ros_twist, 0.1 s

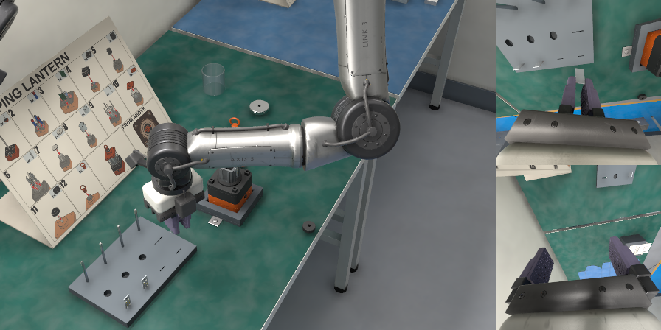R 576 -150 359, 0 0 -100, 0 100 0, 94. L 368 87 121, 1 0 -100, -91 41 -1, 13. Base. Camera 1008 584 1046, -63 -34 -70, -47 88 -1

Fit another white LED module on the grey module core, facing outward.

right_twist: {linear: {x: 0.000, y: 0.000, z: 0.000}, angular: {x: 0.00, y: 0.00, z: 0.00}}
right_gripper: {position: 0.094}
left_twist: {linear: {x: -0.209, y: 0.013, z: 0.067}, angular: {x: 0.03, y: -0.05, z: -1.59}}
left_gripper: {position: 0.000}
cmd_vel: {linear: {x: 0.000, y: 0.000}, angular: {z: 0.00}}
